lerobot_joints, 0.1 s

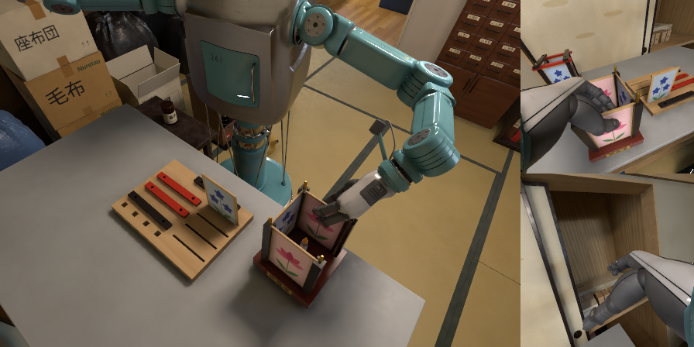R joints 96 57 -42 131 33 -104 113, 525 -292 480, 85 26 -45, 44 -83 36, 96, tips 15 -12 123, 21 106 124, 4 106 125. L joints 39 78 -20 87 113 -67 -4, 492 422 172, -11 -51 -85, -98 20 1, 19, tips 16 -30 124, 24 -63 125, 7 -64 125. Torso joints 264. Base. Camera 868 434 690, -59 -26 -77, -43 90 3
{"right_j1.pos": 95.8, "right_j2.pos": 56.8, "right_j3.pos": -41.9, "right_j4.pos": 131.4, "right_j5.pos": 33.2, "right_j6.pos": -103.7, "right_j7.pos": 113.1, "right_grip.pos": 100, "right_thumb_x.pos": 15.0, "right_thumb_y.pos": -12.0, "right_thumb_z.pos": 123.1, "right_index_x.pos": 21.2, "right_index_y.pos": 105.6, "right_index_z.pos": 124.2, "right_middle_x.pos": 4.0, "right_middle_y.pos": 106.3, "right_middle_z.pos": 125.3, "left_j1.pos": 39.0, "left_j2.pos": 77.8, "left_j3.pos": -20.0, "left_j4.pos": 87.0, "left_j5.pos": 113.0, "left_j6.pos": -67.1, "left_j7.pos": -3.9, "left_grip.pos": 19, "left_thumb_x.pos": 15.6, "left_thumb_y.pos": -30.0, "left_thumb_z.pos": 124.4, "left_index_x.pos": 24.0, "left_index_y.pos": -63.2, "left_index_z.pos": 125.1, "left_middle_x.pos": 6.6, "left_middle_y.pos": -63.7, "left_middle_z.pos": 125.1, "t1.pos": 263.7, "forward.pos": 0.0, "left.pos": 0.0, "turn_left.pos": 0.0}

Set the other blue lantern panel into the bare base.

{"right_j1.pos": 95.8, "right_j2.pos": 56.9, "right_j3.pos": -41.9, "right_j4.pos": 131.4, "right_j5.pos": 33.2, "right_j6.pos": -103.7, "right_j7.pos": 113.1, "right_grip.pos": 100, "right_thumb_x.pos": 15.0, "right_thumb_y.pos": -12.0, "right_thumb_z.pos": 123.1, "right_index_x.pos": 21.2, "right_index_y.pos": 105.6, "right_index_z.pos": 124.3, "right_middle_x.pos": 4.0, "right_middle_y.pos": 106.3, "right_middle_z.pos": 125.3, "left_j1.pos": 39.4, "left_j2.pos": 77.8, "left_j3.pos": -19.9, "left_j4.pos": 87.0, "left_j5.pos": 112.9, "left_j6.pos": -67.4, "left_j7.pos": -3.6, "left_grip.pos": 20, "left_thumb_x.pos": 15.6, "left_thumb_y.pos": -29.7, "left_thumb_z.pos": 124.4, "left_index_x.pos": 23.8, "left_index_y.pos": -63.6, "left_index_z.pos": 125.4, "left_middle_x.pos": 6.6, "left_middle_y.pos": -63.6, "left_middle_z.pos": 125.1, "t1.pos": 263.7, "forward.pos": 0.0, "left.pos": 0.0, "turn_left.pos": 0.0}
